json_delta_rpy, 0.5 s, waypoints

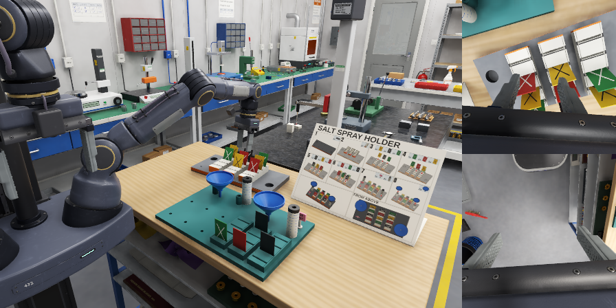R 376 -30 381, 0 0 -100, 0 100 0, 110. L 167 735 152, 1 -17 -99, -95 31 -7, 55. Base. Camera 869 -176 601, -60 70 -39, 76 65 0

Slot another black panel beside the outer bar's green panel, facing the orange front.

{"right": {"position": {"x": 0.4, "y": 0.0, "z": -0.1}, "rotation": {"roll": 0.1, "pitch": 0.0, "yaw": 0.0}}, "left": {"position": {"x": 91.5, "y": -86.5, "z": 5.1}, "rotation": {"roll": 4.0, "pitch": -7.7, "yaw": -52.0}}, "base": {"forward": -0.1, "left": 0.1, "turn_left": 0.0}}
